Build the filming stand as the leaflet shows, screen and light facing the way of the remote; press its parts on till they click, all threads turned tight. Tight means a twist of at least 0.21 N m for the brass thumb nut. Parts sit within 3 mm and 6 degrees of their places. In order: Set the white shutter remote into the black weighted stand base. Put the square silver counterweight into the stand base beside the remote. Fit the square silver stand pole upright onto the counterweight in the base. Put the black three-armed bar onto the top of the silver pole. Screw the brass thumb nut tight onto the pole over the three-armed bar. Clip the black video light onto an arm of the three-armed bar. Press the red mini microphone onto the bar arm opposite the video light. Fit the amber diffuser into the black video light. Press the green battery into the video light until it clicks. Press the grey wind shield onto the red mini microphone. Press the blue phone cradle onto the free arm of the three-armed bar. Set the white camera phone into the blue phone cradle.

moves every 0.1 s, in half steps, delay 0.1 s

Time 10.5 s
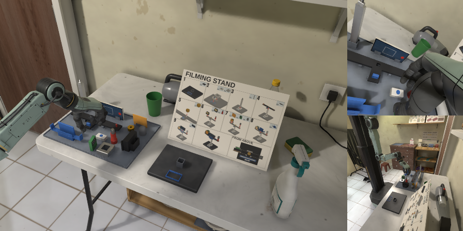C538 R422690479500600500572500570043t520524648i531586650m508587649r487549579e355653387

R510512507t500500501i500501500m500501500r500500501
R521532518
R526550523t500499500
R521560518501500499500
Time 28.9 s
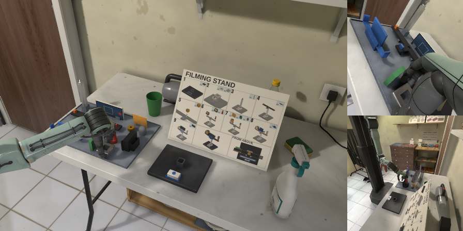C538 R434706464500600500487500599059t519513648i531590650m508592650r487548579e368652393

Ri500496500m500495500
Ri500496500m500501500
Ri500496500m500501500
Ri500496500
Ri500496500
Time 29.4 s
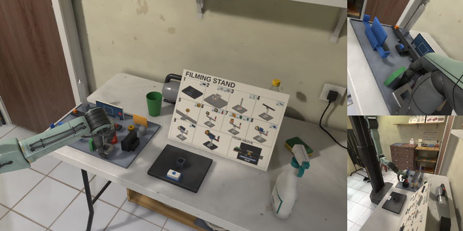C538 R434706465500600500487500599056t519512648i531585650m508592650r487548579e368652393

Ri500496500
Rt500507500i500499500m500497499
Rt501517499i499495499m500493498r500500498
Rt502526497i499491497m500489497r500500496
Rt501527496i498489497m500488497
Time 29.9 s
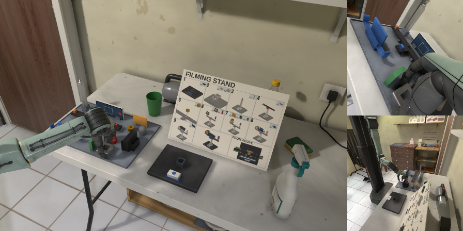C538 R434706464500600500487500599051t520516648i531582650m508591649r487549578e368652393

R501496501t500527495i498488497m500485496r500500496
R501490501m500483496r500500497
R501474501r500500497
R500452500t500524496m500483496r500501497
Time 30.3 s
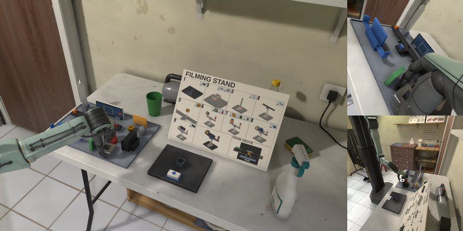C538 R434705464500600500488500599043t520521648i530576648m508591650r487549574e368652394

R501430499
R507406499t501524495i500494499m500480494r500501497
R521402496500502500500
R544416490500504500500r500501497
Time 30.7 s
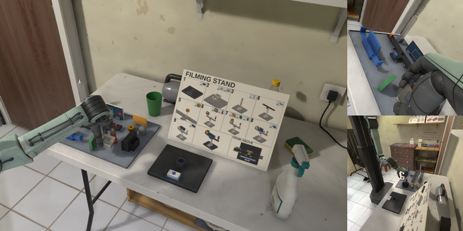C538 R436688464500600500488500599041t520522648i530573648m508591651r487550570e372651395

R549442487499512501500
R540468491499526501500
R528488491499534499500t500524495i499497499r500501499
R525494491499538499500
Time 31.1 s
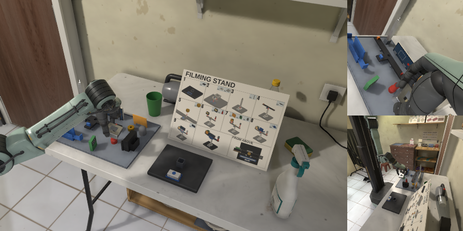C538 R445678462499600500502500600040t520522648i531572648m508591651r487551568e377650396

R531496491500538500500
R540498491501536499500
R547502490500536497500
R549506487499536499500
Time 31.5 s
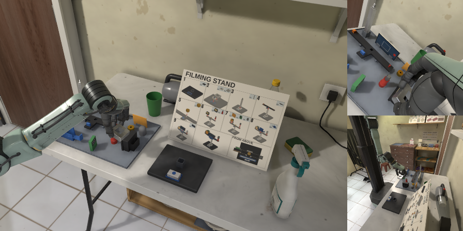C538 R453678460499600500530500595040t519522648i531573648m508591651r487551567e376650396

R552506487499536499500
R554504486500538497500
R554506486500538497500
R552508487500536497500
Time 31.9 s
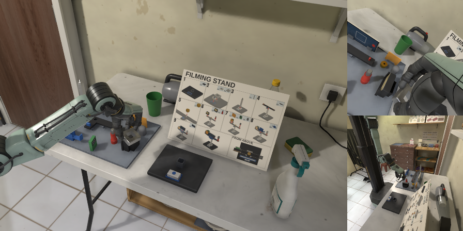C538 R465680457499600500556501583040t519522648i531573648m508591651r487551567e378650396

R552506487500536497500
R552504487499536499500
R552506487499536499500
R552506487499536499500
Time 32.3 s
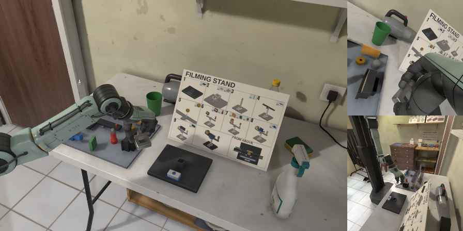C538 R476682454499600500577501564040t519522648i531573648m508591651r487551567e382649398

R555506487499538496500
R554506486499538496500i499498500m499479493
R552506487499536499500
R552504487499536499500
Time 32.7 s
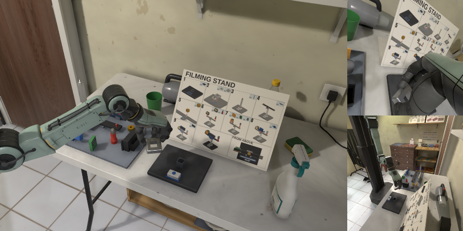C538 R488684451499600500592501539040t519522648i530573649m508591651r487551567e387647401

R554504489499536499500
R552506487499536499500
R552506487497538497500
R552506487497538497500
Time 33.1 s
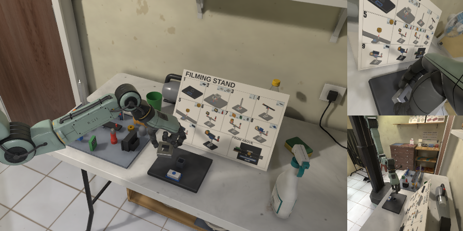C538 R500686448499600500599501512040t519522648i530573649m507591651r487551567e395643405

R548504489499536499500
R540504491499536499500
R530514493499528499500
R523530494
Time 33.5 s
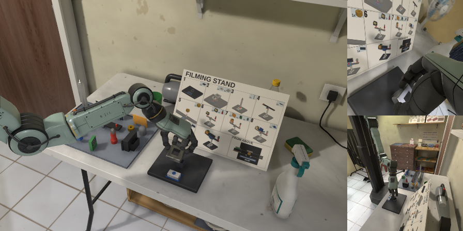C538 R510688446499600500599501484040t519522648i530573649m507591651r487551567e403638409

R516532496
R507516499499500499500
hold
hold
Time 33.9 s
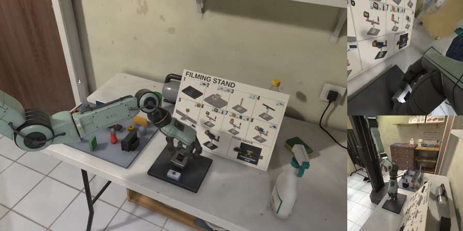C538 R513694445500600500598500482040t519522648i530573649m507591651r487551567e405637409

hold
hold
R500502503500494500500
R501508507500490500500
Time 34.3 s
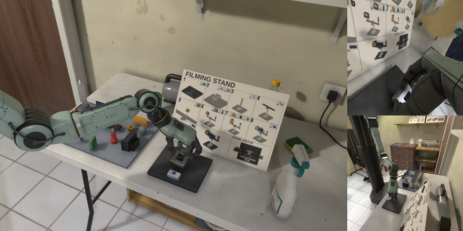C538 R513694445500600500598500482040t519522648i530573649m507591651r487551567e405637409

R501514507500492500500
R500516506t499524495i500499500
R499518501
R499518499
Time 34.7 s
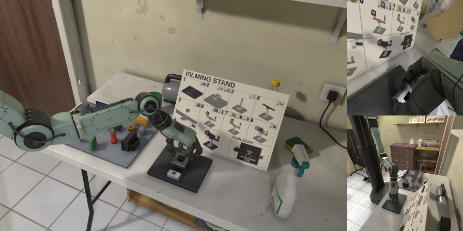C538 R514697446500600500599500487040t519522648i530573649m507591651r487551567e405637409

R499520499
R499522499
hold
hold
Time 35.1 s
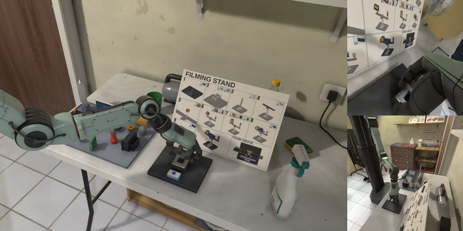C538 R514701447500600500599500487040t519522648i530573649m507591651r487551567e405636410

hold
R499504496t499512498m500489497
Rt500499500i500499500m500499500
R499504496i500501500m500501500
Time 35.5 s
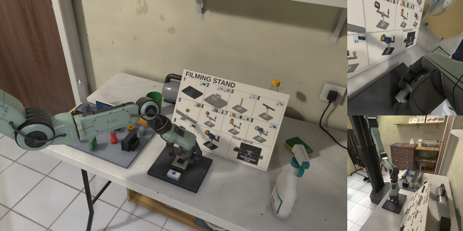C538 R514702447500600500599500487042t520522648i531573649m507592651r487551567e405636410

hold
Rt499500500i500502500m500501500
R497500497t499499500i500502500m500501500
Rt499496500i500506500m500505500r500500501
R499498499t499492500i500516500m501508499r500498506
R499490499i500524500m501508499
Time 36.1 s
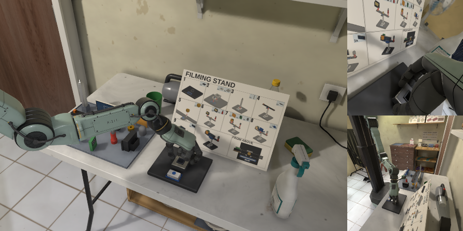C538 R513702446500600500599500487050t519518649i531578649m507596651r487551568e405636409

R499480499t500496500i499523499m501503499r500499506
R494460503t501501500i500509500m500499500r500499506
R487440510500498500500i500500501m500497500r500499506
R468444524500490500500i500496501m500497500
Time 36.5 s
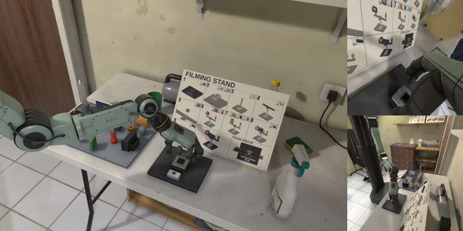C538 R513695447500600500599500487068t519513649i531601649m508600650r487549576e403637409

R446460537499480501500t500501500
R428472547499476501500r500500501
R418476554499474501500
R414478558500474503500
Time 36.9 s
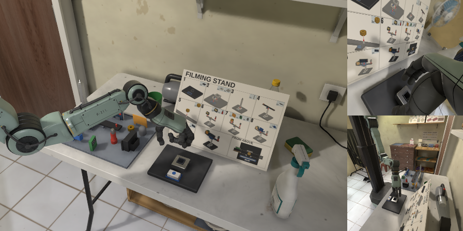C538 R500686455501600500600499502064t520515649i530598650m508598650r487548579e394643409

R415478560501474501500
R417480558501474501500
R415480557500472503500
R415478557500472503500
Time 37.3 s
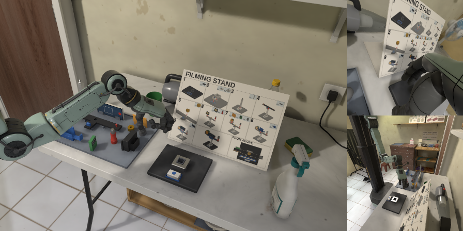C538 R481681468501600500598499522064t520515649i530598650m508598650r487548580e384646408

R414478558500474503500
R415478560499474501500
R415478560500472503500
R415478557500472503500
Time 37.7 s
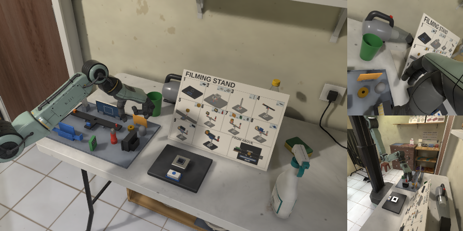C538 R463676481501600499591499541064t520515649i530598650m508598650r487548580e377648409

R415478557501474501500
R414478558501474501500
R415478560500474503500
R415478560500474503500
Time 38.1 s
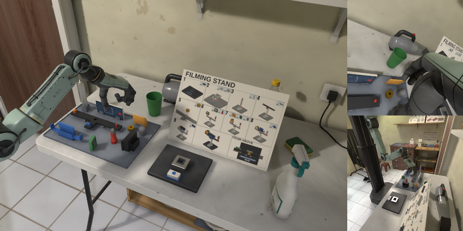C538 R444671494501600500581499559064t520515649i530598650m508598650r487548580e373648411

R417478558501472501500
R417478555501472501500
R415476557500474503500
R417476558500474503500
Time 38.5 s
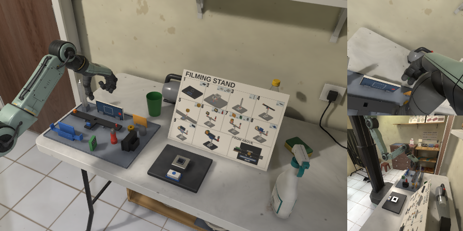C538 R425666507501600500567500574064t520515649i530598650m508598650r487548580e370648415

R417478558501474501500
R420480555500474500500
R424478551500476500500
R438482543500480503500
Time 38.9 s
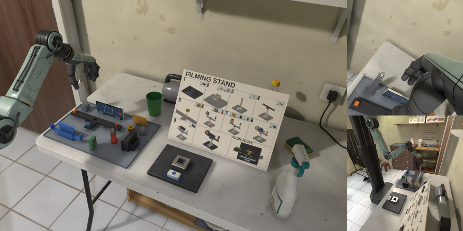C538 R407661519501600500551500586064t520515649i530598650m508598650r487548580e368646422

R455488531500486503500
R477494517501492501500
R493496504
hold
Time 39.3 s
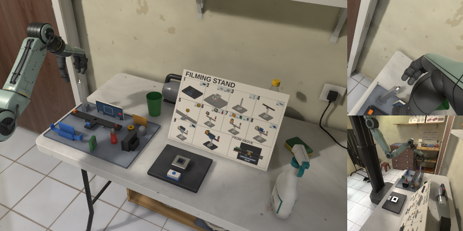C538 R399659525500600500543500590064t520515649i530598650m508598650r487548580e367644425

hold
R506504511t500501500i500498500m500498500
R511508523t500505500i500495500m500495500
R511510525t500508500i500492500m500491500
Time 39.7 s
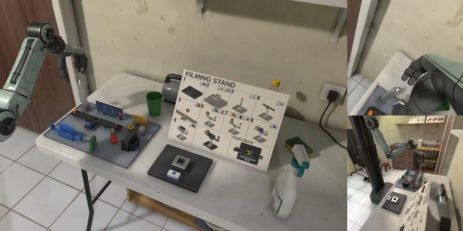C538 R399659527500600500543500590062t520515649i530597650m508597650r487548580e368644427

R510514521t500511500i500490500m500490500
R509518517t500511500i500489500m500489500
R506522511t500510500i500495500m500495500
R503526506t500502500i500495500m500495500
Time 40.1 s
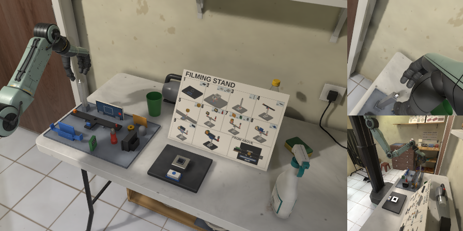C538 R401662531500600500543500590038t520527649i530585650m508585650r487548580e368643429

R501528501t500503500i500497500m500497500
R500528500m500498499
R500528500t501510498i500495499m500495498r500500498
R500528500t500501500i500499500m500499500r500500501
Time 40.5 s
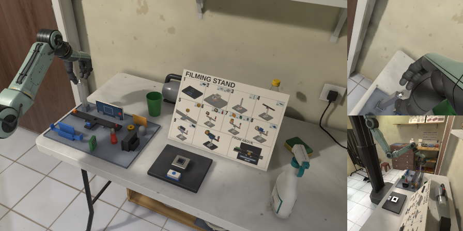C538 R402669532500600500543500590031t520531649i530581650m508581649r487548580e368644427

R500528500m500500501r500500501
R500528500r500500501
R500524500
R499516499
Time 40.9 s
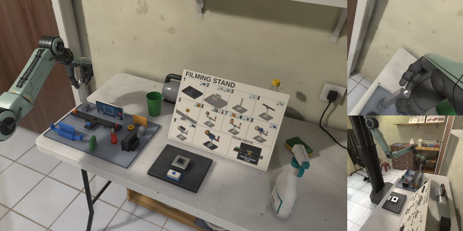C538 R402675532500600500543500590029t520532649i530580650m508580650r487548580e367645425

hold
hold
hold
Rt500504500i500496500m500496500
Rt500506500i500495500m500495500
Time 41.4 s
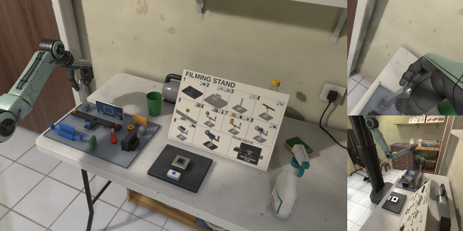C538 R402676532500600500543500590029t520531649i530580650m508580650r487548580e367645425

Ri500495500m500495500
Rt500505500i500495500m500495500
Rt500504500i500495500m500495500
Rt500504500i500495500m500495500
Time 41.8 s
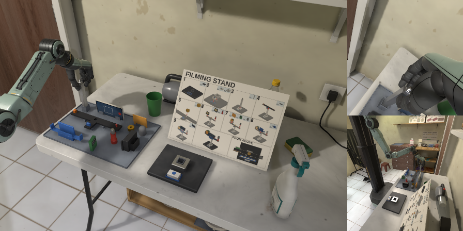C538 R402676532500600500543500590017t520538649i530574650m508574650r487548580e367645425

Rt499500500i500499500m500498500
Rt500505498i500498499m500498499r500500499
Rt501511497i499496498m500496498r500500496
Rt501515496i499494498m500495497
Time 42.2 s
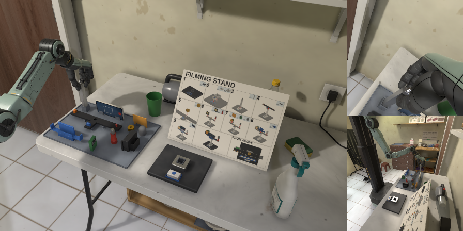C538 R402676532500600500543500590014t520539649i531572650m508572650r487549578e367645425

R500496500t501513496r500500496
R500488500t501513496i499493498m500494497r500500497
R500474500r500500497
R500458500r500500497
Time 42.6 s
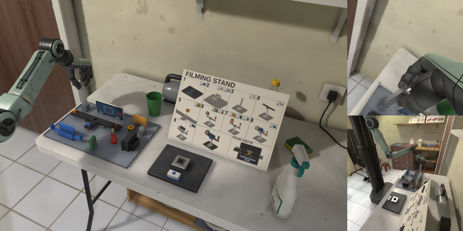C538 R402673532500600500543500590013t520540648i531572650m508572650r487549574e367644425

R510442493r500501497
R525430480
R545442463r500501497
R566470447
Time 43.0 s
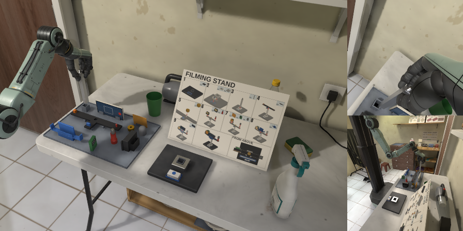C538 R407660527500600501543499590013t520540648i531572650m509572650r487550571e370643427

R579490438499500501500r500501497
R582496435
R580496436
R579494435r500501499
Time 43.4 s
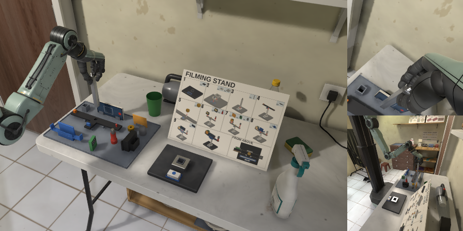C538 R425659513499600500543500590013t520540648i531572650m509572650r487551568e376645421

R579494435
R579494438
R579496438
R580496436
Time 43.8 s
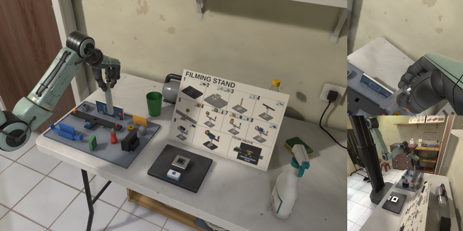C538 R442658499499600500543500590013t520540648i531572650m509572650r487551567e383644416

R580494436
R580494436
R578494436
R578496436
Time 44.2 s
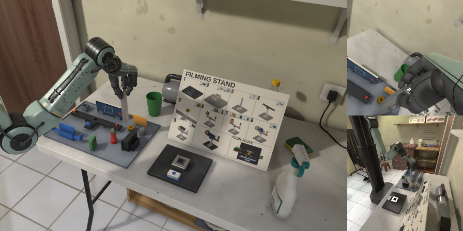C538 R460657484499600500543500590013t520540648i531572650m509572650r487551567e391643412

R580494436
R579494435
R579494435
R578496436
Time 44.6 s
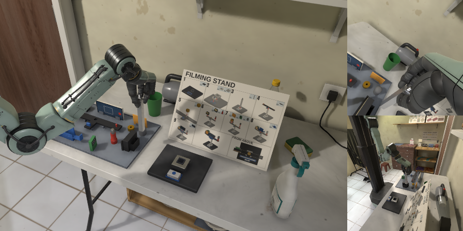C538 R478656470499600500543500590013t520540648i531572650m509572650r487551567e401639408

R579494438
R579494438
R579494435
R579494435
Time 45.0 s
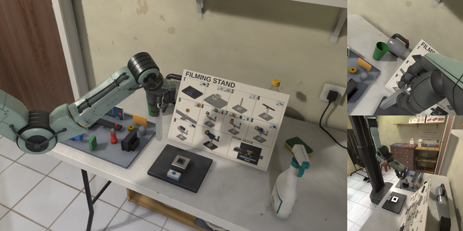C538 R496655455499600500543500590013t520540648i531572650m509572650r487551567e413633403

R576500438
R571514443
R552532459
R527544479
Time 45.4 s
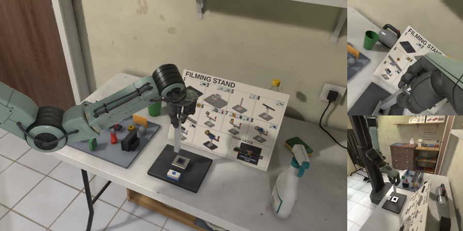C538 R511658443499600500543500590013t520540648i531572650m509572650r487551567e422626398

R507538493
R497520500
hold
Rt502512497
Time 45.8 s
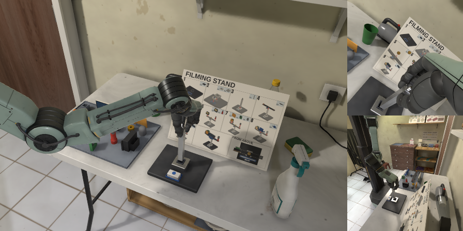C538 R512663442500600500543500590013t520540648i531572650m509572650r487551567e421627398

R500498500
R501502501
R501510501503500500500
R501516501
